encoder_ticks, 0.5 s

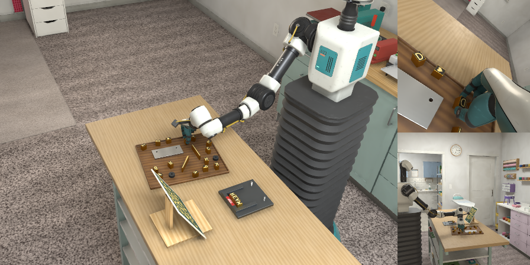R joints 39 -3 50 -38 -100 106, 534 -308 31, 0 0 -100, -28 -96 0, 6, tips 15 32 124, 16 62 125, 7 44 65, -9 41 58, -21 41 53. Torso joints 433. Base. Camera 1436 844 1204, -51 -60 -61, -78 62 4
2493,2012,2614,1616,914,3249,6,15,32,124,16,62,125,7,44,65,-9,41,58,-21,41,53,433,0,0,2048

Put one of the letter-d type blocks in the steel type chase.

2407,2039,2870,1608,868,3027,0,18,58,113,20,35,114,7,44,63,-10,43,56,-21,42,51,433,0,0,2048
